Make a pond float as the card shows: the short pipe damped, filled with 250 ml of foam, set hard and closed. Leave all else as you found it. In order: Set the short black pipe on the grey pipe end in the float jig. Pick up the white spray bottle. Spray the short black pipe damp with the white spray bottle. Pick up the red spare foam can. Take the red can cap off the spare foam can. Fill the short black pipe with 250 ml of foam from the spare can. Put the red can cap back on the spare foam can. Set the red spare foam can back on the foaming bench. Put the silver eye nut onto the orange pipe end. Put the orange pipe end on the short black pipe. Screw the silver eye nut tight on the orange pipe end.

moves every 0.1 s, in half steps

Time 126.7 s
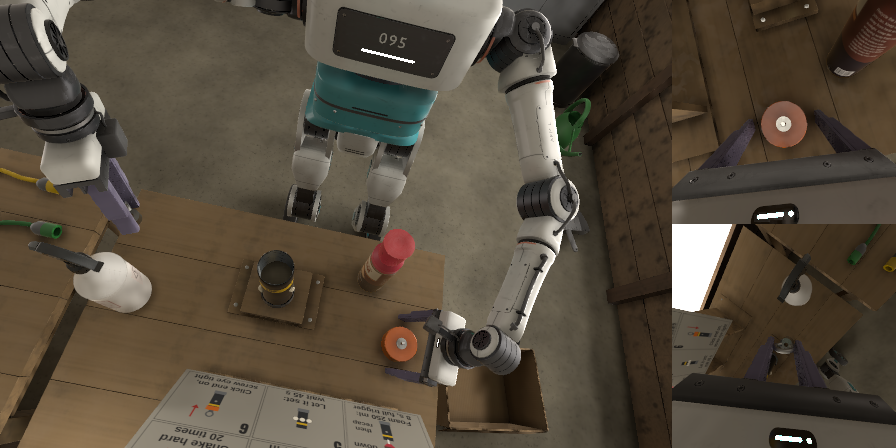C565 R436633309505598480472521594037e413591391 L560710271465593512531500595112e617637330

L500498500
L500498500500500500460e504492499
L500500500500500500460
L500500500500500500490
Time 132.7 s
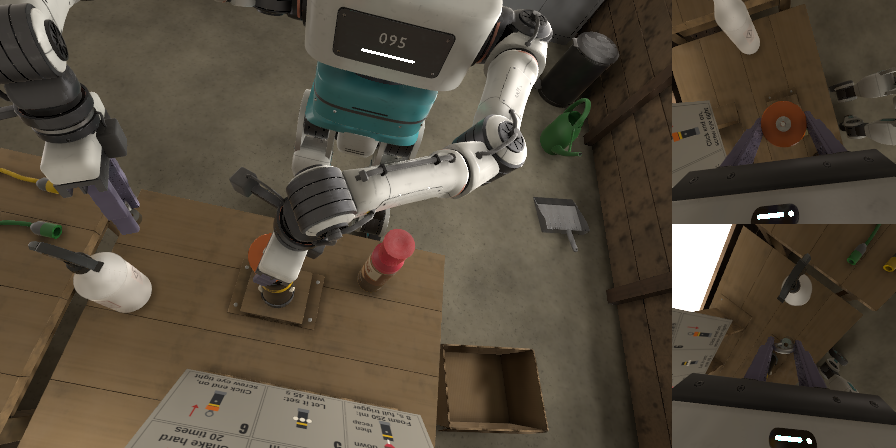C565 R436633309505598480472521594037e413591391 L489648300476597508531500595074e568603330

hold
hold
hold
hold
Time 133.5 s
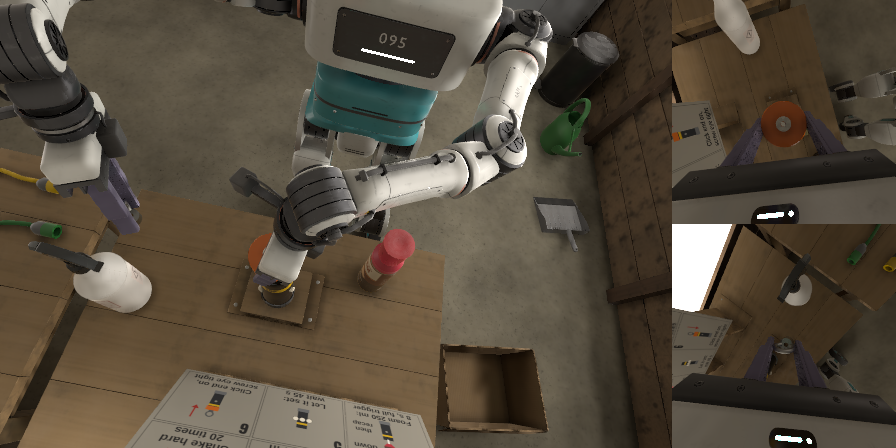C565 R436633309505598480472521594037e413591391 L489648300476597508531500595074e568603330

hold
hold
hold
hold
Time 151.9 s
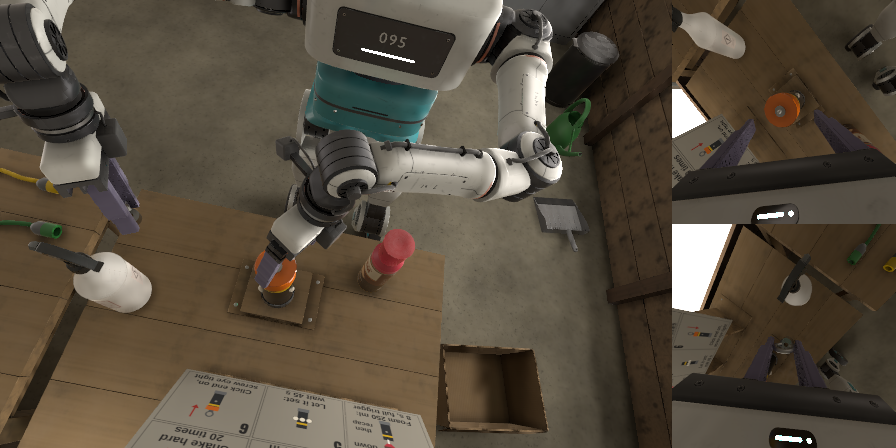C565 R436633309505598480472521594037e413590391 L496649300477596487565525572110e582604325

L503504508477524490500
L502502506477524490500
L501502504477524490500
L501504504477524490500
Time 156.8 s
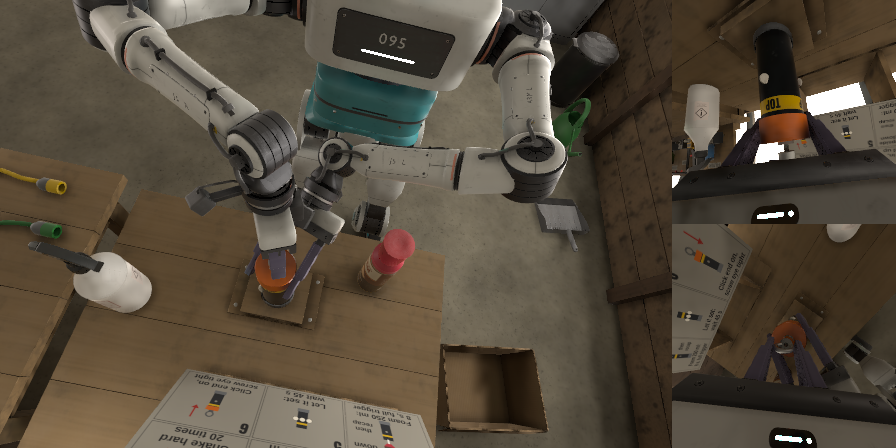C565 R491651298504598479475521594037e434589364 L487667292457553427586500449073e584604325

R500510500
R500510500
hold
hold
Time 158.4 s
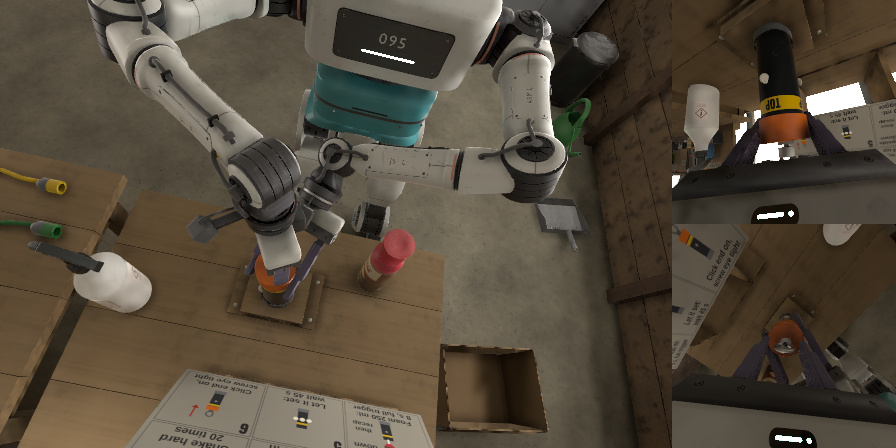C565 R491651298502600496465505594056e441590359 L487667292457553427586500449073e584604325

R498494501514486505500
R498496501505454504500
R500500500501416502500
R500500500500400500500e499508498
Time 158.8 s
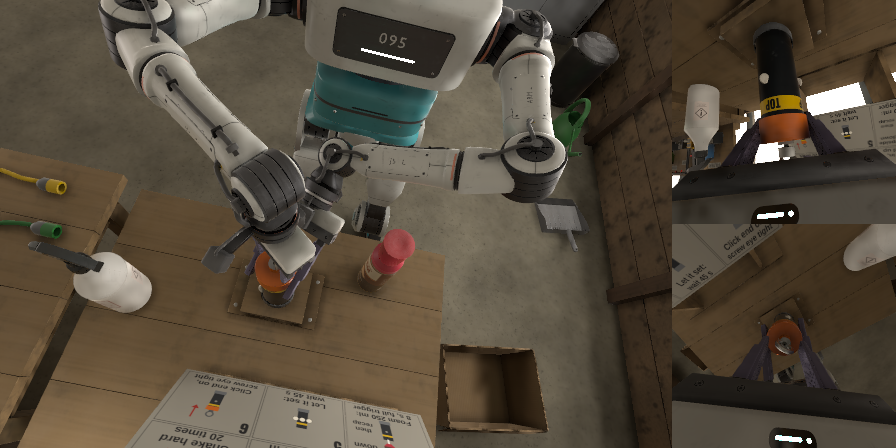C565 R491651299500600501428500569056e445590357 L487667292457553427586500449073e584604325

R500500500500398500500
R500500500499398498500
R500500500499398498500e497506500
R499500498498398501500
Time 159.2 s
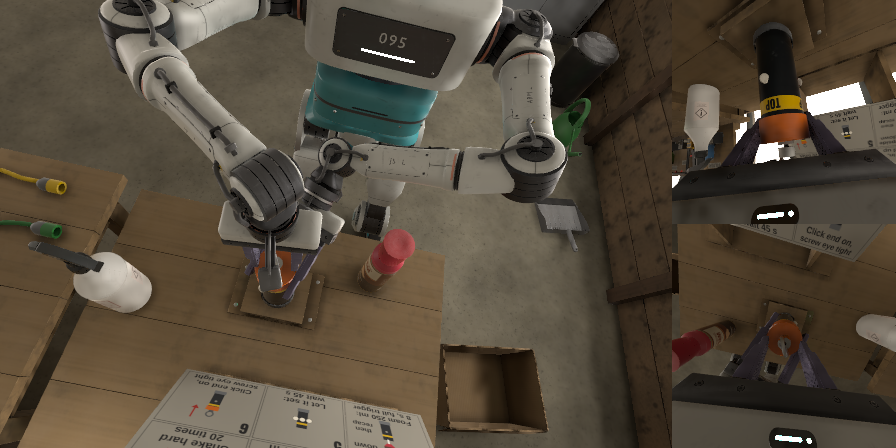C565 R491651299500600500400500498056e444592357 L487667292457553427586500449073e584603325

R500500500498406501500
R500500500500442500500
hold
R500500500500498500500
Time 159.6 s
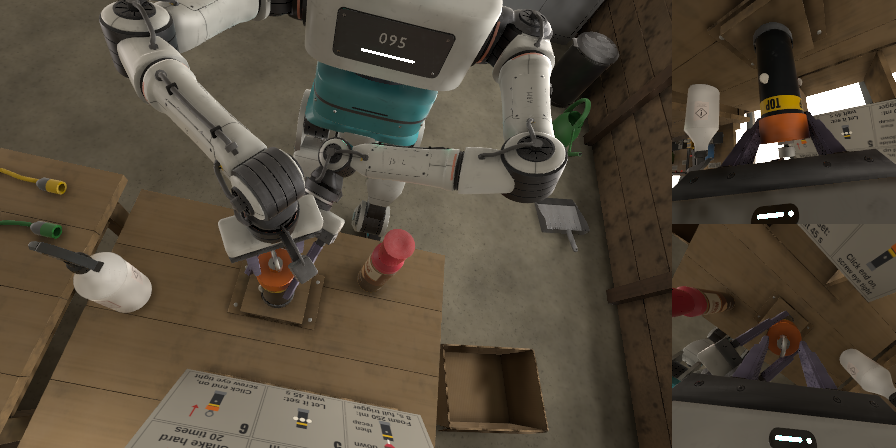C565 R491651299500600500407500463056e444593357 L487667292457553427586500449073e584603325

R500500500500500500460
R500500500500500500460
R500500500500500500460
hold
R500500500500500500460
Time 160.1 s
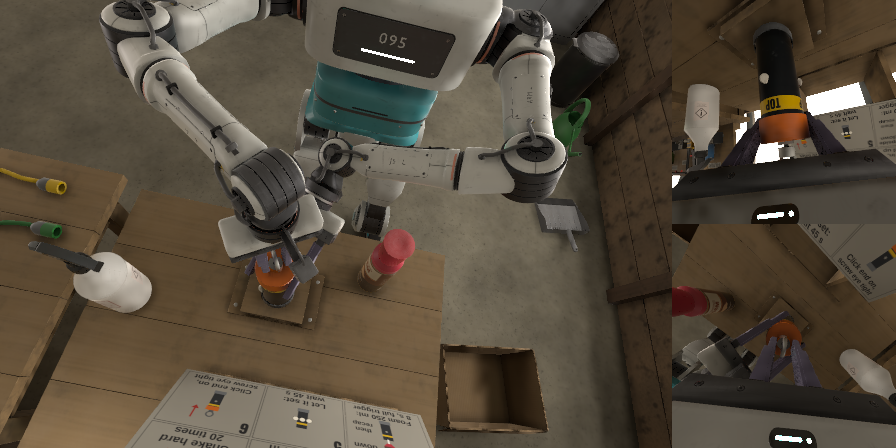C565 R491651299500600500407500463017e444593357 L487667292457553427586500449073e584604325

R500500500500500500472
hold
hold
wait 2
R500504500500546500500e501492502
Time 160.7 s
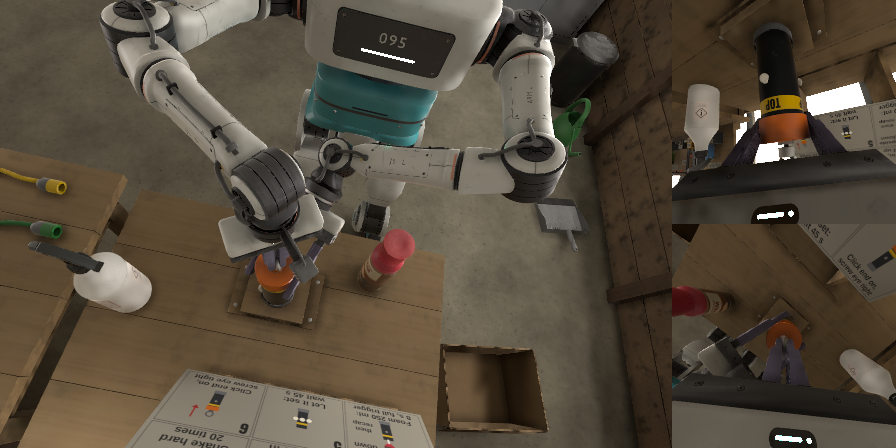C565 R491651299500600500406500467007e444593356 L487667292457553427586500449073e584603325

R500506500500590500500
R500506500500602500500
R500506500500604500500e500490503
R500506500500604500500
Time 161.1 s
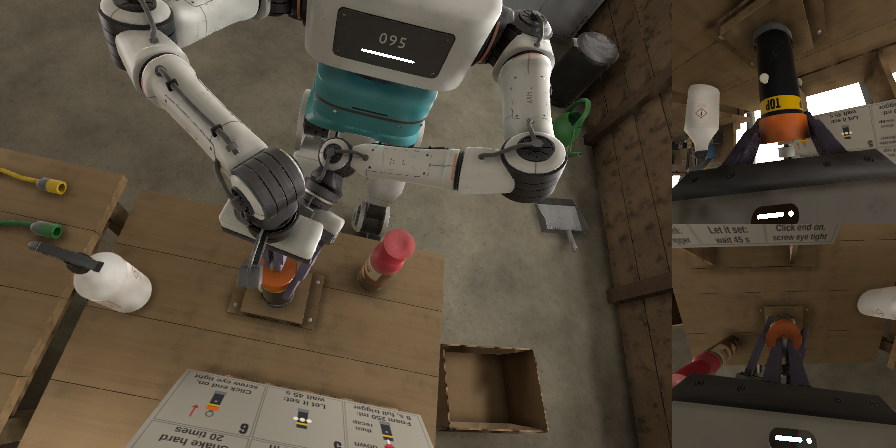C565 R491651299500600500410500543007e444591357 L487667292457553427586500449073e584604325

R500506500500604500500
R502506499500606500500e501494502
R502506499500606500500
R502506499500604500500e502488503
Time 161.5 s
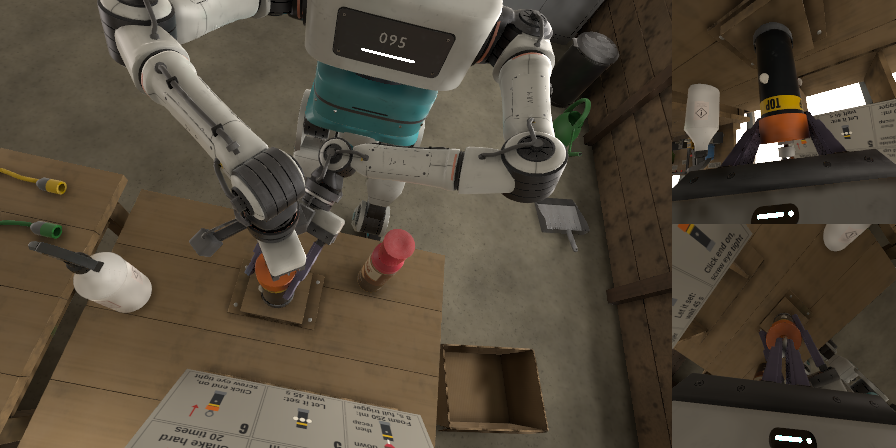C565 R491651299500600500468500595007e445589357 L487667292457553427586500449073e584604325

R502506499500604500500
R502506499500604500500
R502506499499604498500
R502506499499604498500e503488500
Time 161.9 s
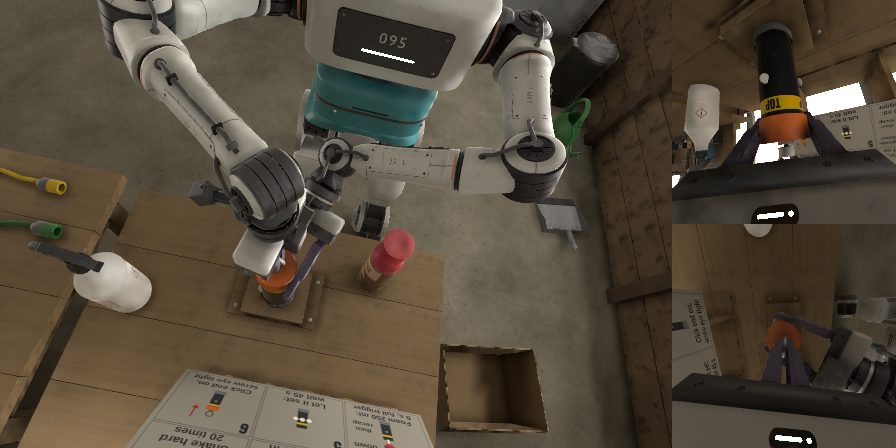C565 R491651299500600500545500589007e445588358 L487667292457553427586500449073e584604325

R503506498500606500500
R502506496500606500500
R500506497499604498500e502486503
R500506497499604498500
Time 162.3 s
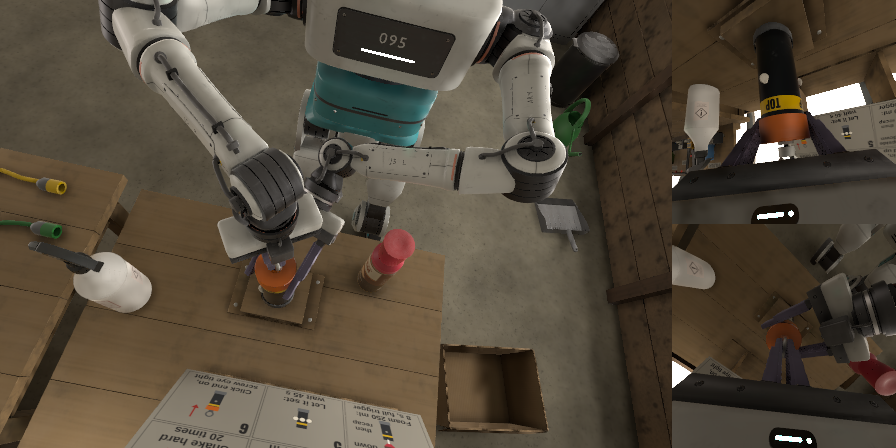C565 R491651299500600501595500530007e446584359 L487667292457553427586500449073e584604325

R502506496498604501500
R502506496498606501500
R500506497500606500500e504486505
R499506496499604498500
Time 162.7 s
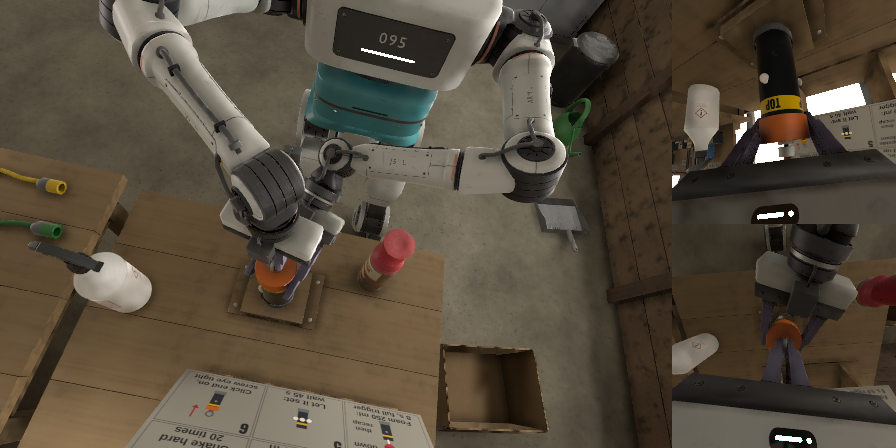C565 R491651299500600501588500452007e447582359 L487667292457553427586500449073e584604325

R500506497498604501500
R500506497498606501500e508484504
R498506497500606500500
R498506497500604500500
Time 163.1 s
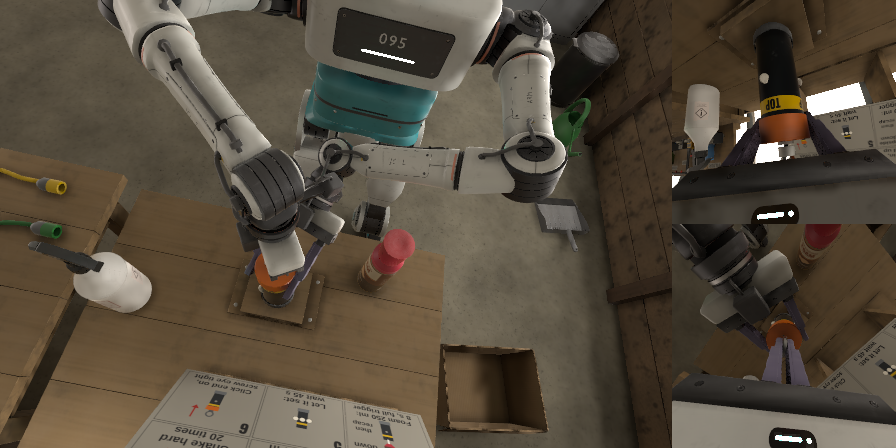C565 R491651299500600500527500404007e448579360 L487667292457553427586500449073e584604325

R498506497500604500500e508482504
R499506498498604501500
R499506498498598501500
R499506498500562500500
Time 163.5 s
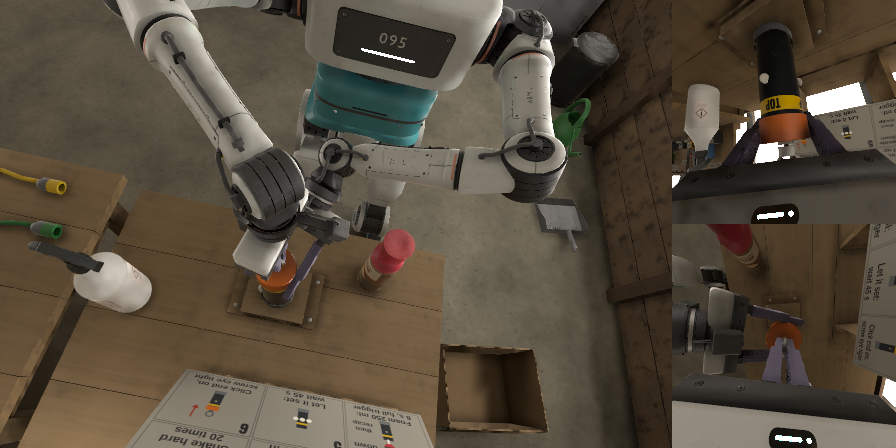C565 R491651299500600500456500410007e449575361 L487667292457553427586500449073e584604325

hold
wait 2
R499506498500500500540
R499506498500500500540
R499506498500500500540
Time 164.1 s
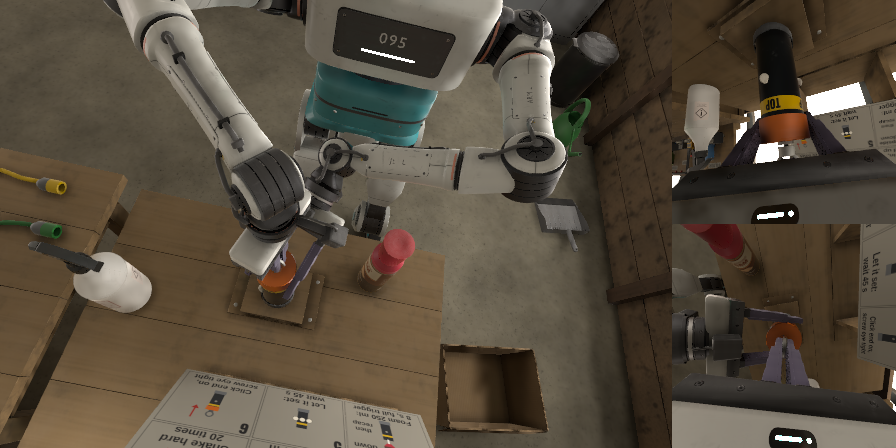C565 R491651299500600500453500412007e450575361 L487667292457553427586500449073e584604325

R499504498500500500540
R500500500
hold
R500498500
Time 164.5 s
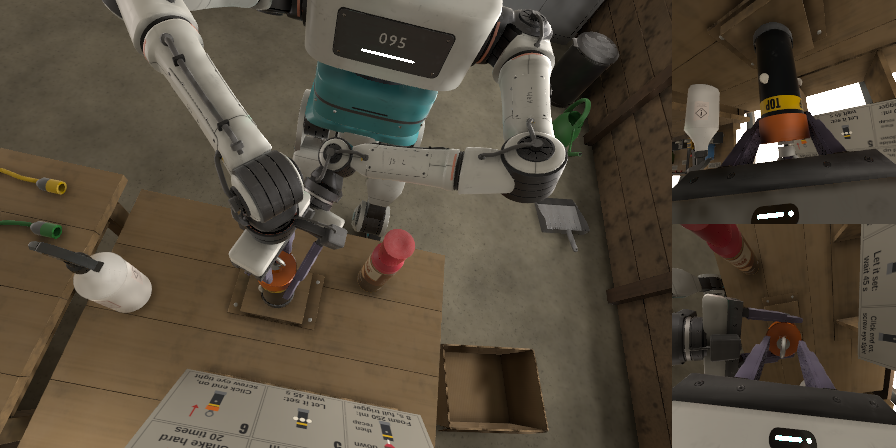C565 R491652299500600500453500412052e450575361 L487667292457553427586500449073e584604325

R500494500
R500492500500476500500
R500496500500434500500e499504498
R500500500500406500500
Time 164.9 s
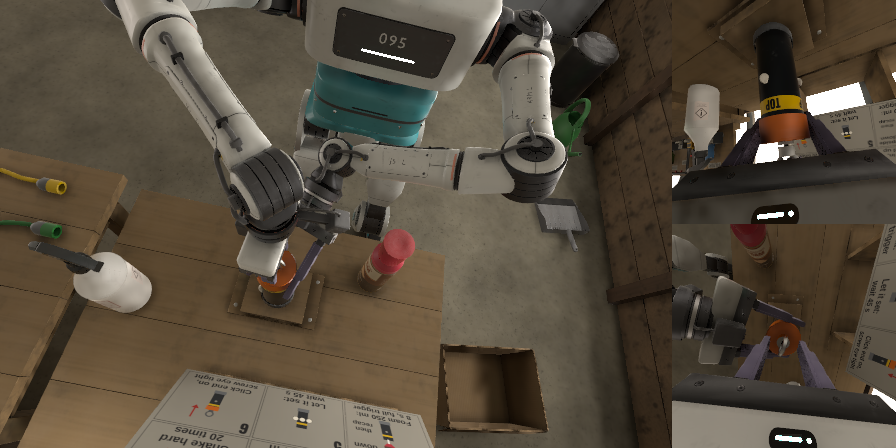C565 R491650298500600500484500401052e449575361 L487667292457553427586500449073e584604325

R501500502500398500500
R500500500500396500500e492514496
R500502500500396500500
R500500500500396500500
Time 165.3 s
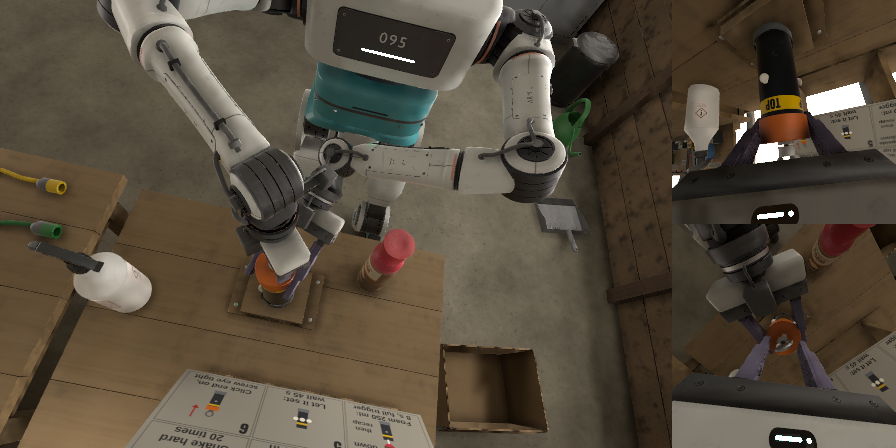C565 R491650299500600500560500420052e447579360 L487667292457553427586500449073e584603325

R500502500500396500500e495516496
R500500500500396500500
R500500500498396501500
R500500500500398500500e498510497
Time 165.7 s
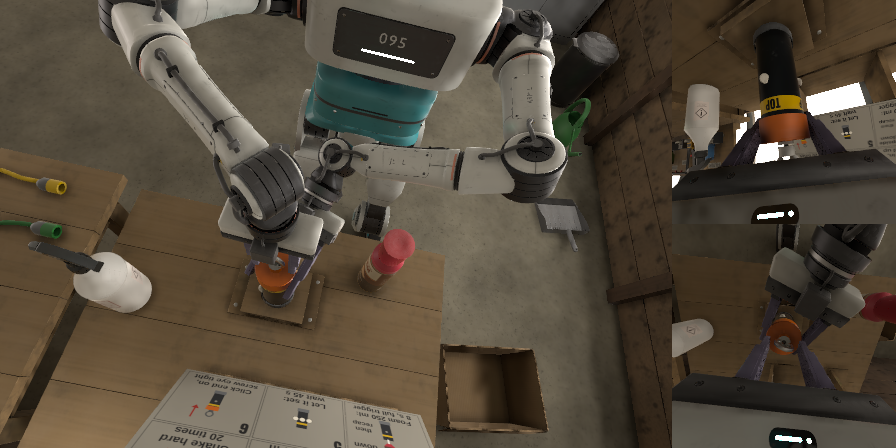C565 R491650299500600500599500487052e446583359 L487667292457553427586500449073e584604325

R500500500500398500500
R500500500500396500500
R498500501500396500500e498512497
R500500500498396501500
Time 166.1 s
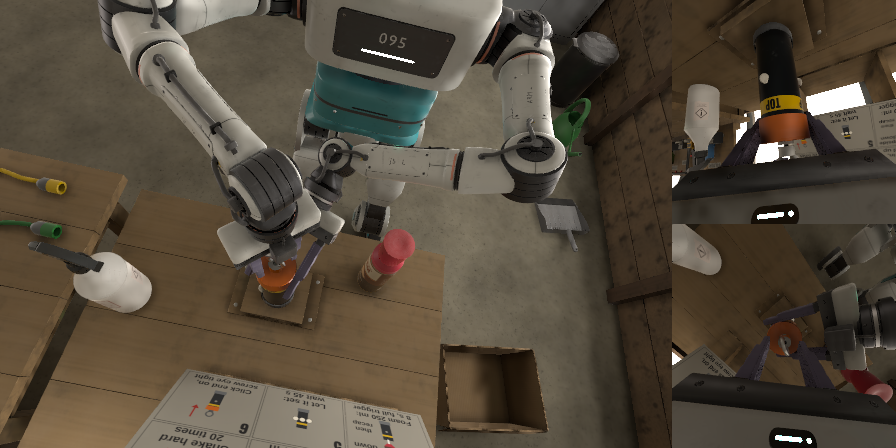C565 R491650299501600500579500561052e445585358 L487667292457553427586500449073e584603325

R502500499498396501500e500506497
R500502500501396502500
R500500500500396500500
R500500500500396500500e497508500
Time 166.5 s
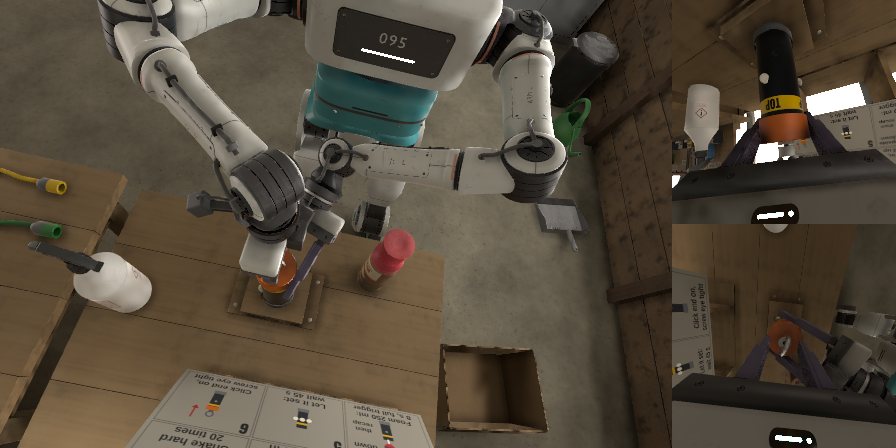C565 R491651298500600500511500599052e445588358 L487667292457553427586500449073e584604325

R500500500500396500500
R500500500500398500500
R500500500500398500500e497508500
R500500500500396500500
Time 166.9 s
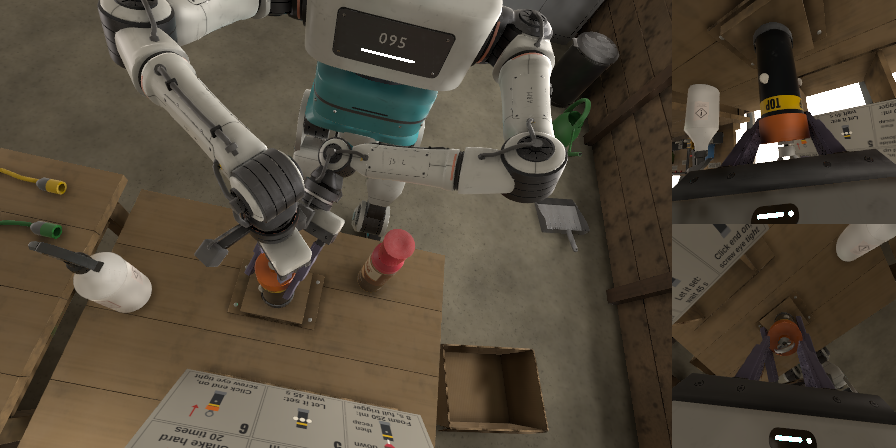C565 R491650298500600500437500577052e445590357 L487667292457553427586500449073e584603325

R500500500500396500500
R500500500500396500500e498504501
R500500500500396500500
R500500500499396498500
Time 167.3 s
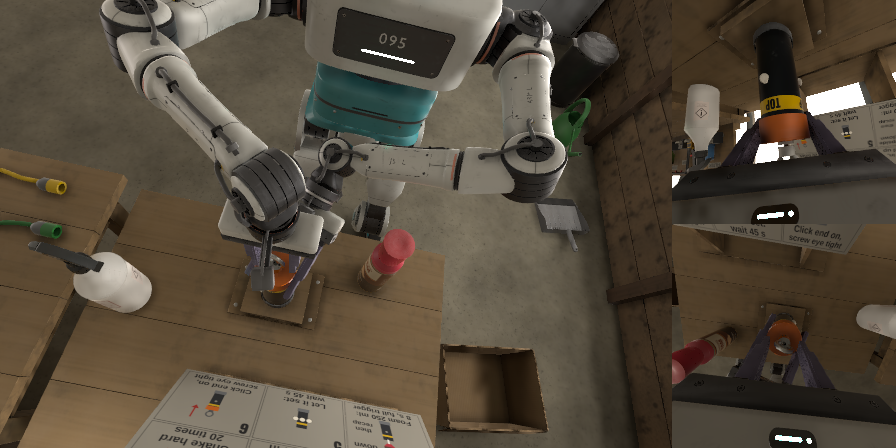C565 R491650299500600500402500518052e445591357 L487667293457553427586500449073e584604325

R500502500499396498500e496506501
R500500500500420500500
R500498500500464500500
R500500500500492500500
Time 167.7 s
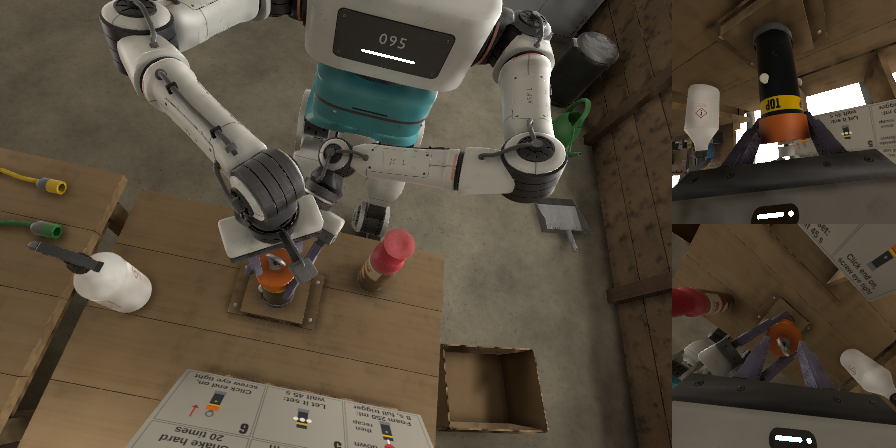C565 R491650299500600500407500463052e444593357 L487667292457553427586500449073e584604325

hold
R500500500500500500460
R500500500500500500460
R500500500500500500460
hold
R500500500500500500460
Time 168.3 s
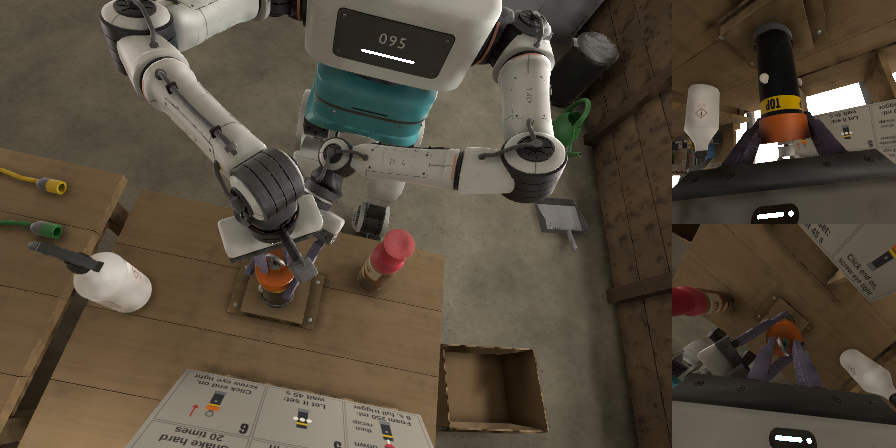C565 R491650299500600500407500462022e444593357 L487667293457553427586500449073e584604325

R498500501500502500478
R500500500
R500500500500500500500
hold
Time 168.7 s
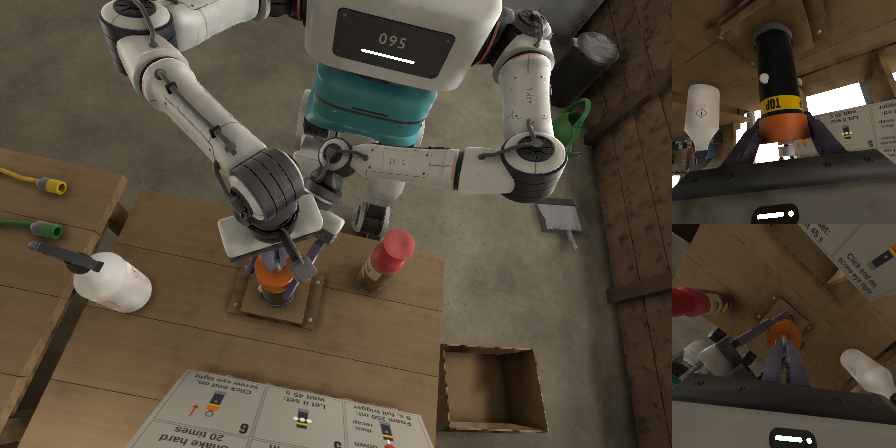C565 R491650299500600500407500463008e444593357 L487667292457553427586500449073e584604325

hold
R500500500500524500500
R500500500500566500500
R500500500500594500500
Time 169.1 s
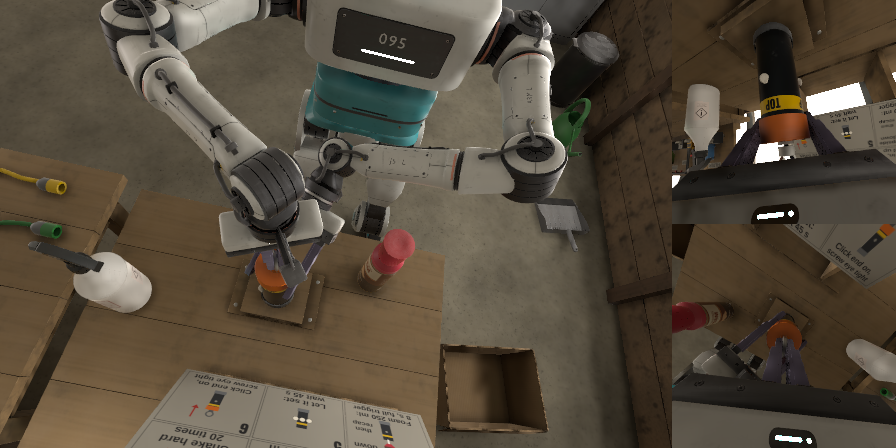C565 R491650299500600500403500477007e444593357 L487667293457553427586500449073e584604325

R500500500500602500500e501488502
R500500500500604500500
R500500500500604500500
R500500500500604500500e503490500
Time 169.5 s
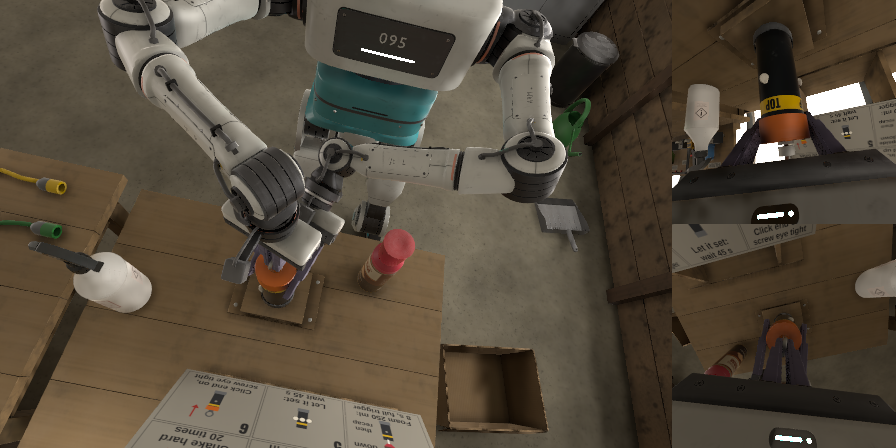C565 R491650299500600500415500552007e444591357 L487667292457553427586500449073e584604325

R502500499500604500500
R502500499500604500500
R502500499500604500500e502488503
R502500499500604500500
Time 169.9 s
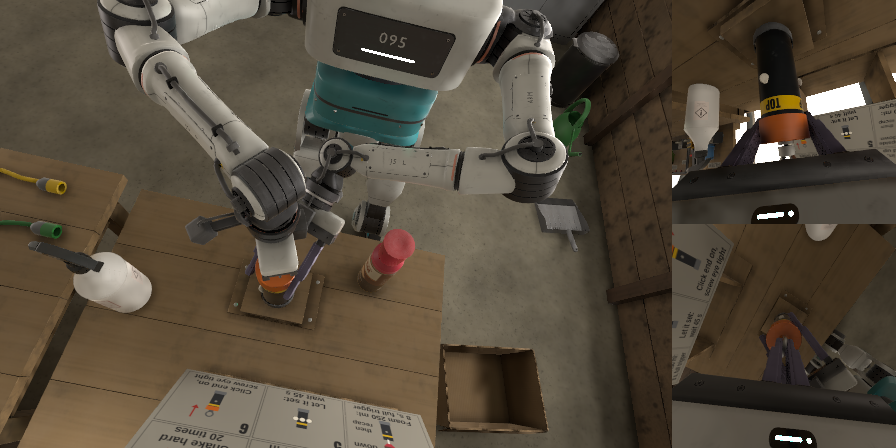C565 R491651299500600500488500599007e445589357 L487667292457553427586500449073e584603325

R502500499499604498500
R502500499499604498500e501488504
R502500499500604500500
R502500499500604500500
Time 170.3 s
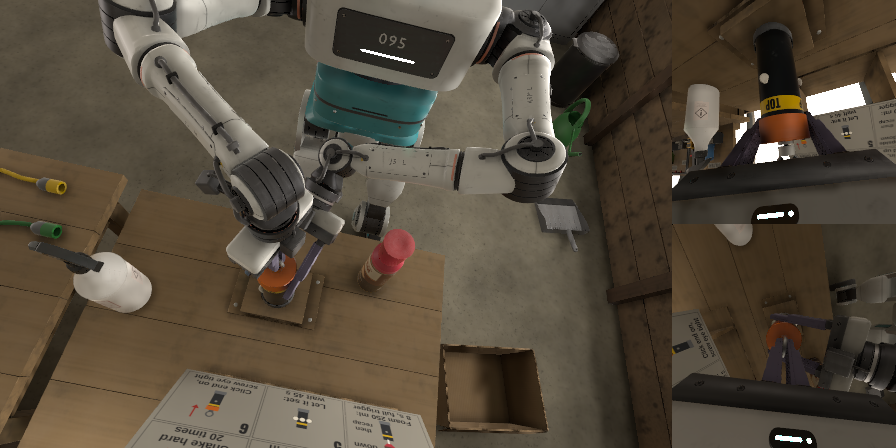C565 R491651299500600500562500578007e445586358 L487667292457553427586500449073e585604325

R502500499499604498500e501484504
R500500497499604498500
R500500497500604500500
R500498497500604500500e505486504
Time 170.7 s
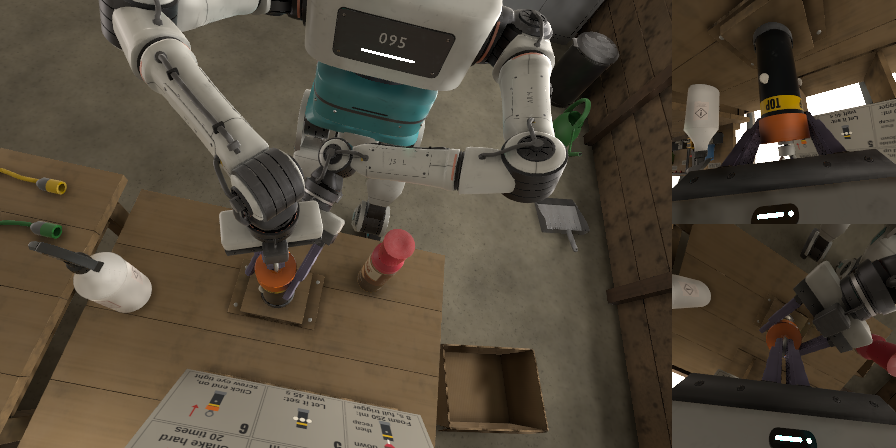C565 R491651299500600501600500510007e446584358 L487667292457553427586500449073e584603325

R500498497498604501500
R500498497498604501500
R499498498497604500500e502482506
R499498498499604498500
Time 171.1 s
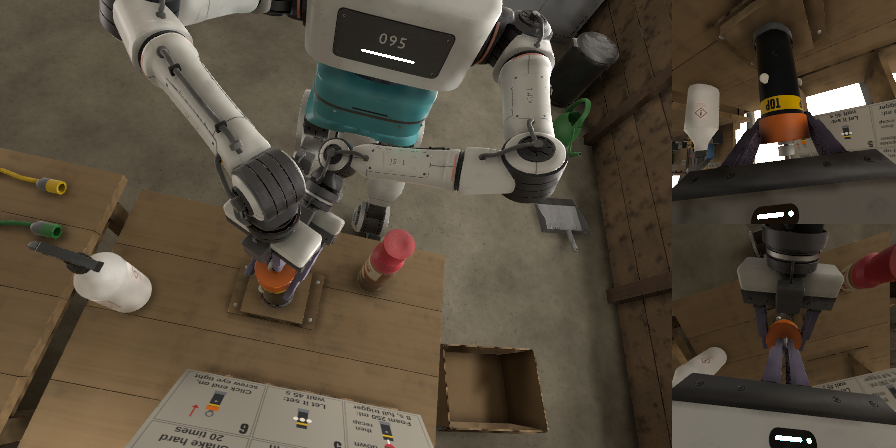C565 R491651299500600500577500436007e447580359 L487667292457553427586500449073e584604325

R499498498500604500500
R500498497500604500500e508482504
R499498498498604501500
R499498498498604501500
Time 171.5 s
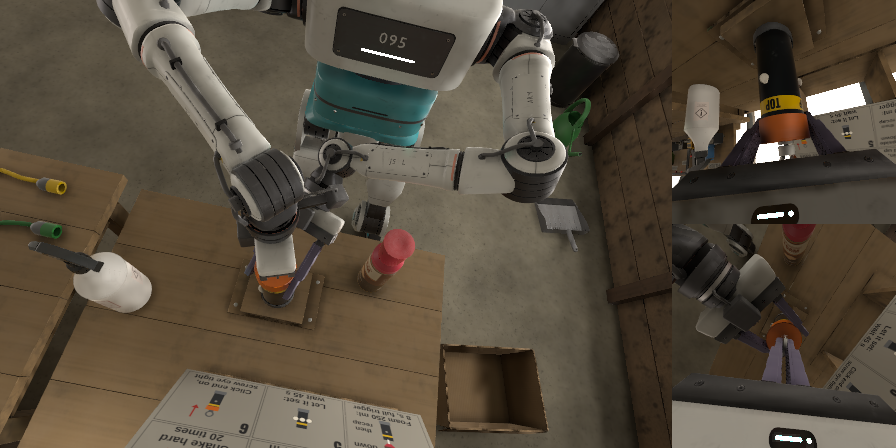C565 R491651299500600500507500400007e448577360 L487667292457553427586500449073e584603325

R499498498500604500500e509482505
R499498498500580500500
R500498500498538501500
hold
